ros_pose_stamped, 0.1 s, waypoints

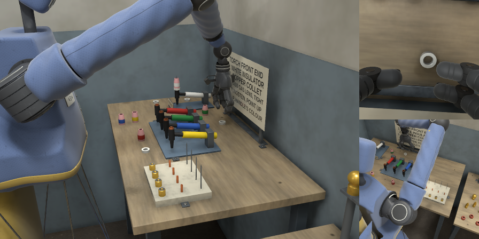R 757 183 72, 4 -1 -100, -11 99 -2, 41, tips 0 -33 159, 15 30 159, -15 30 160. Base. Camera 382 -1221 611, 12 92 -37, 99 -14 -2
pose: {position: {x: 0.7571, y: 0.1828, z: 0.0719}, orientation: {x: -0.057, y: 0.998, z: -0.007, w: 0.020}}
gripper: {position: 0.0406}
thumb: {thumb_x: 0.0000, thumb_y: -0.0328, thumb_z: 0.1589}
index: {index_x: 0.0152, index_y: 0.0303, index_z: 0.1595}
middle: {middle_x: -0.0152, middle_y: 0.0302, middle_z: 0.1599}
base: {forward: 0.0000, left: 0.0000, turn_left: 0.000}

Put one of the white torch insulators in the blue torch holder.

pose: {position: {x: 0.7577, y: 0.1894, z: 0.0626}, orientation: {x: -0.057, y: 0.998, z: -0.004, w: 0.023}}
gripper: {position: 0.0404}
thumb: {thumb_x: 0.0000, thumb_y: -0.0321, thumb_z: 0.1587}
index: {index_x: 0.0152, index_y: 0.0304, index_z: 0.1600}
middle: {middle_x: -0.0152, middle_y: 0.0306, middle_z: 0.1600}
base: {forward: 0.0000, left: 0.0001, turn_left: 0.000}
